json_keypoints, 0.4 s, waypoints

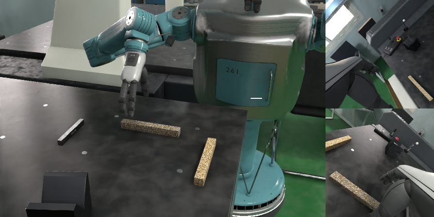R 541 -263 79, -4 7 -100, 100 -6 -5, 96, tips 15 -12 123, 21 106 124, 4 106 125. L 567 15 372, 0 0 -100, -100 0 0, 96, tips 15 12 123, 21 -106 124, 4 -106 125. Camera 1316 48 497, -85 -26 -46, -29 96 0
{"right": {"points": [546.5, -270.4, 198.7, 483.4, -259.2, 81.8, 599.1, -265.8, 76.3], "thumb": [15.0, -12.0, 123.1], "index": [21.2, 105.6, 124.2], "middle": [4.0, 106.3, 125.3]}, "left": {"points": [567.0, 15.2, 491.7, 509.0, 15.1, 371.7, 625.0, 15.2, 371.8], "thumb": [15.2, 12.0, 123.1], "index": [21.2, -105.7, 124.2], "middle": [4.1, -106.2, 125.3]}}

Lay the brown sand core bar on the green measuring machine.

{"right": {"points": [552.6, -224.3, 187.9, 494.8, -223.3, 67.8, 610.8, -224.1, 68.0]}, "left": {"points": [567.2, 15.3, 491.6, 509.2, 15.2, 371.6, 625.2, 15.2, 371.6]}}
